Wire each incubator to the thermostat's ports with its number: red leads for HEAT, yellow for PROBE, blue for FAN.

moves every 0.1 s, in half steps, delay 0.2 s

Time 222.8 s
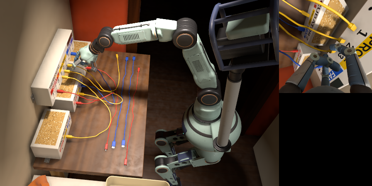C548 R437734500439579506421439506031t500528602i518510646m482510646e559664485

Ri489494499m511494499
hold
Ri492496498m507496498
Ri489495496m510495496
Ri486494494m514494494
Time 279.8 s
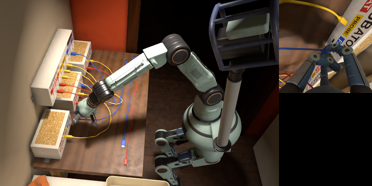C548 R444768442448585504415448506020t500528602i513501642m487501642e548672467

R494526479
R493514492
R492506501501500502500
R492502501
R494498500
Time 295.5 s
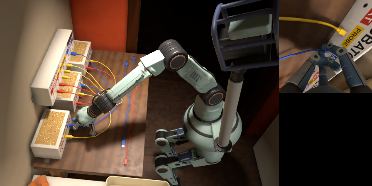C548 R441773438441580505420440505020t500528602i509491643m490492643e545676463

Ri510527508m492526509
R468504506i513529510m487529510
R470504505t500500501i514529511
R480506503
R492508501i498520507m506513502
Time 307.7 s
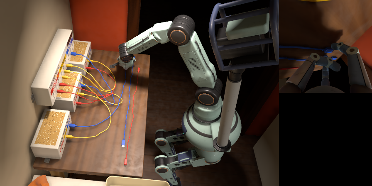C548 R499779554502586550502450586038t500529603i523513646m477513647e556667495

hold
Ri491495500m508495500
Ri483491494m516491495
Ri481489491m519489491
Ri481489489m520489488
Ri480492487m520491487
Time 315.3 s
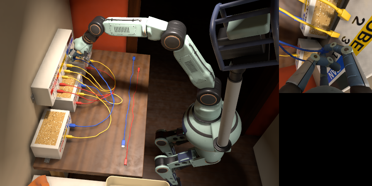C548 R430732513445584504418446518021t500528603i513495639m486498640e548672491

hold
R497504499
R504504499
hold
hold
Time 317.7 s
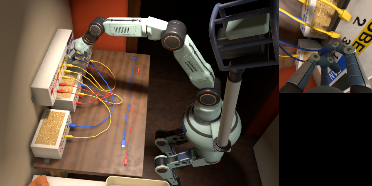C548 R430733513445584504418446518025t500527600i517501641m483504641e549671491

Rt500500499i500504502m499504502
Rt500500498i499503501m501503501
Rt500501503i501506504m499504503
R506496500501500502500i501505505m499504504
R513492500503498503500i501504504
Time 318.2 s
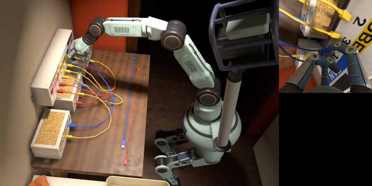C548 R430733513445584504418446518028t500527598i518506642m481508643e549671491

R525498497511490507500t500501501
R533506496515484511500
R531510497510488509500
R521508499
R508506499502500499500
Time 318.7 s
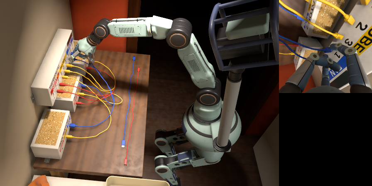C548 R436733513440580505421439507033t500529602i520511647m480512647e557665489

hold
hold
hold
Ri489494500m512493500
hold
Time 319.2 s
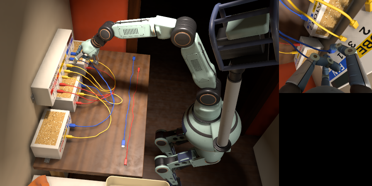C548 R438734513439579506421439506033t500529602i520511647m480512647e558665488

hold
hold
hold
Ri497499499m502499499
Ri495498499m503499498
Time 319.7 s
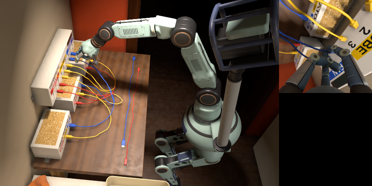C548 R438734513439579506421439506018t500529602i510506647m490505647e558665488

Ri494498498m504499498
Rt500500499i493498497m505499497
Rm506499497
Ri494498496
hold
hold
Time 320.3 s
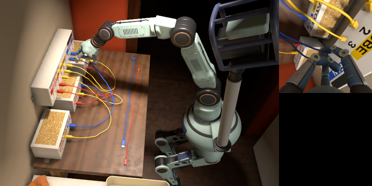C548 R438734513439579506421439506016t500529601i508505647m490505647e558665488

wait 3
R502500499
hold
hold
R496498500
R489498500
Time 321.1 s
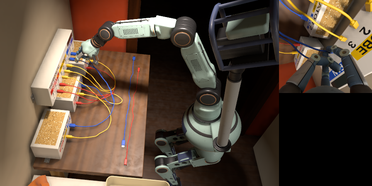C548 R438734513439579506421439506017t500529601i509505647m491505646e558665488

R486500503
R485500506
R481498505t500500501i500504502m501504502
R477498502i500510504m501509503
R475498501i500517505m502515504
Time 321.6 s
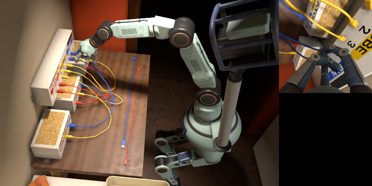C548 R436734513440579506421439506015t500529601i508499644m491500645e556666489

R473496502i501523506m503521504
R468496501i505525507m501522505
R465498503t500500499i507527506m498523504
R458500503
R455500504
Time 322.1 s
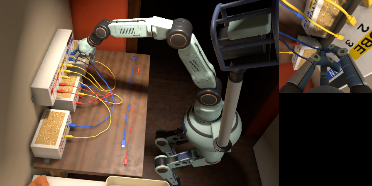C548 R434733513441580506420441506016t500529602i510496646m491497646e553668490

hold
R463504503
Rt500500501i500521505m500521505
R463504503500500506500i504524507m496524507
R465506503i509527509m490527509
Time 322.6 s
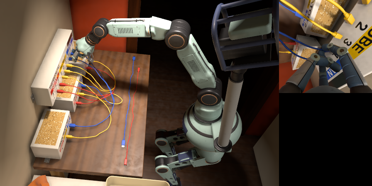C548 R432732513441581506419441506020t500529601i510491643m491492643e551669490

Ri513529510m487529510
R471506502i514529511
R479508501t500500499m486529510
R490508502
R498508501
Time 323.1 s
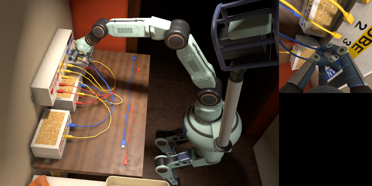C548 R432732513441580505420441506022t500529602i511490642m490490642e552669490

R517506500t500500501i488495495m511495496
R515500499i479489490m519488493
hold
Rm513492494
Ri485495493m513496494
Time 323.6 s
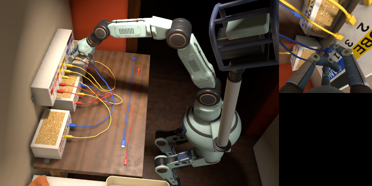C548 R433733513439579506421439506025t500529602i514509649m486508649e554667489

Ri500501498m498501499
Ri506504498m492504499
Ri510506498m489506499
Ri511507499m487507500
Ri507504500m495503500
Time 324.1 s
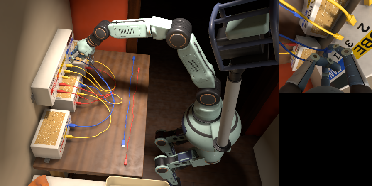C548 R433733513439579506421439506029t500529602i517509647m482509648e554667489

Ri501501501m500501500
Ri498499501m503499500
Rm504498500
Ri498499500m502499499
Ri499500499m500500499
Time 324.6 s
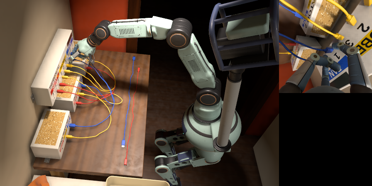C548 R433733513439579506421439506039t500529602i524513648m477513648e554667489

Rm499501499
hold
hold
R509486501
R520472501500502500500
R537470503500506500500
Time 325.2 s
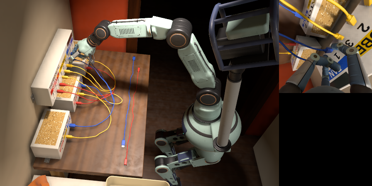C548 R434732513439579506421439506037t500529602i523513647m478513647e555667489

R552478508499514498500
R566494518499524496500
R578514526499532496500
R580522532499536496500
R579522534499536496500
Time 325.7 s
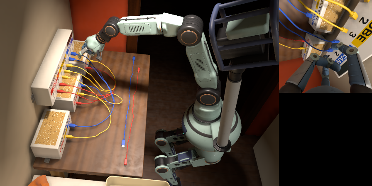C548 R449729517442580515423440520038t500529602i523513647m478513647e568660486

R577520541500538496500
R573516547500538496500
R567512554499536496500
R564510557496536495500
R560508563498536494500
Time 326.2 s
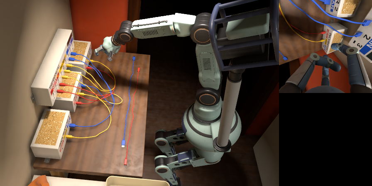C548 R470734530452581533433442546038t500529602i523513647m478513647e578655484

R558506568499538496500
R558506568499538496500
R558508568499536496500
R556514564497536499500
R553520561497536499500
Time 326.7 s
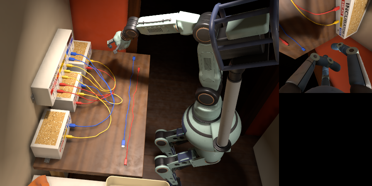C548 R486736549468584544451445567038t500529602i523513647m478513647e580655484

R551530556499536498500
R547542551499538496500
R544552543497536499500
R540562538497536499500
R539568535497536499500
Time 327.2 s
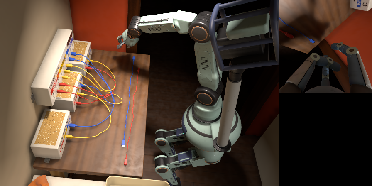C548 R500746564485585550476448582038t500529602i523513647m478513647e576656488

R538574533497536499500
R535576530497534499500
R529574526498530501500
R518560515498518501500
R508542504
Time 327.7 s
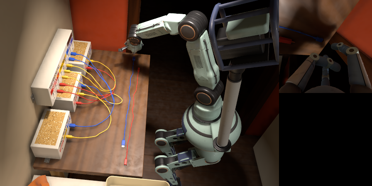C548 R511765572502587550503450587038t500529602i523513647m478513647e566662496

R502522499
hold
hold
hold
hold
hold
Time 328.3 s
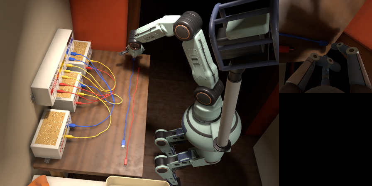C548 R512771573503587549506451587038t500529602i523513647m478513647e563663498

hold
hold
R496512495502500499500
R494524489502502499500
R493530488
R496530491
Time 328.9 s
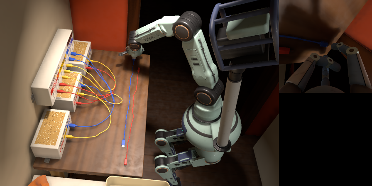C548 R511774572504587550506450586038t500529602i523513647m478513647e562664499

R498524494
R499516498
R500508500
hold
hold
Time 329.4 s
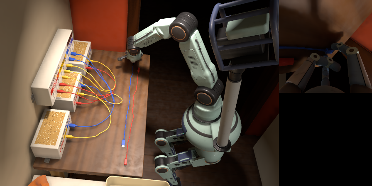C548 R510779570504587550506450586038t500529602i523513647m478513647e559666500

hold
Ri489493500m511493500
Ri481489491m519489491
Ri480489490m520489490
Ri481489488m519489488
Ri479493487m520492487
Ri478496487m521494487
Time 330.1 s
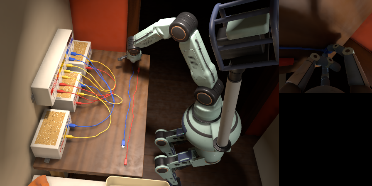C548 R510779570504586550506450586022t500529602i514504644m486505644e559666500

Rm521496488
Rm521497488
Rt500500499
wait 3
R500488500
R500472500
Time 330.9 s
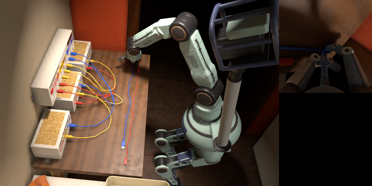C548 R510779570504586550506450586021t500529601i513502642m486503643e559666500

R500458500
R496452500500498500500
R487444500500488500500
R480442503500476500500
R472440504500468500500
